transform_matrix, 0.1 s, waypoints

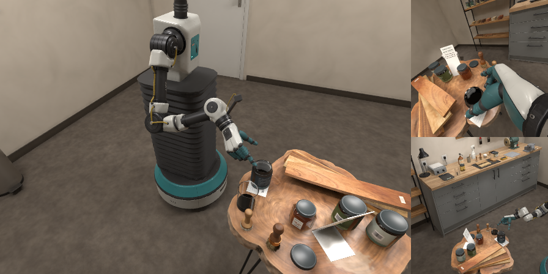R 532 -413 153, 76 18 -63, 23 -97 0, 71, tips 15 -11 123, 16 103 125, 6 46 81, -10 41 77, -21 38 81. Camera 632 -1017 721, -34 69 -64, 91 42 -3
matrix: 0.610 0.228 0.759 0.532 0.145 -0.974 0.177 -0.413 0.779 0.002 -0.627 0.153; gripper: 0.071; thumb: 0.015 -0.011 0.123; index: 0.016 0.103 0.125; middle: 0.006 0.046 0.081; ring: -0.010 0.041 0.077; little: -0.021 0.038 0.081

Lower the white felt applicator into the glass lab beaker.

matrix: 0.606 0.218 0.765 0.532 0.138 -0.976 0.170 -0.413 0.784 0.003 -0.621 0.153; thumb: 0.015 -0.012 0.123; index: 0.016 0.106 0.123; middle: 0.006 0.044 0.075; ring: -0.010 0.040 0.067; little: -0.021 0.039 0.061
